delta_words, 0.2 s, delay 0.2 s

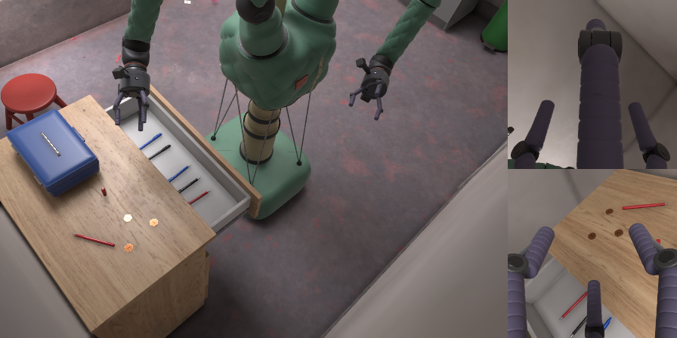R -235 940 721, 7 34 -94, -96 -22 -16, 74. L 449 911 827, -38 -13 -91, 88 -35 -31, 89. Camera 1931, 9 84 53, 99 -11 0

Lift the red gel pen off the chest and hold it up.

R left 16 down 21 near 50 tipaway 12 ccw 12 tipleft 13 close 10 L left 74 down 10 near 19 tipnear 13 cw 7 tipright 15 close 4
